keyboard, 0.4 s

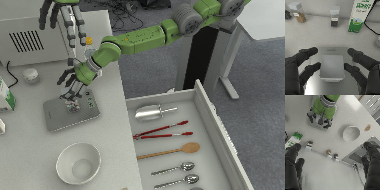R -239 401 577, -18 94 -28, 76 -5 -65, 126, tips 18 -74 147, 18 74 147, -18 74 147, -18 -74 147. L -306 681 596, -75 59 -30, -36 1 93, 61, tips 18 38 146, 18 -39 146, -18 -32 145, -18 32 145. Camera 1721, 0 76 64, 100 0 0

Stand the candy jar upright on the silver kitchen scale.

L> d1 r5 z8 thumb 0 6 0 index 0 -5 0 middle 0 -13 2 ring 0 11 1
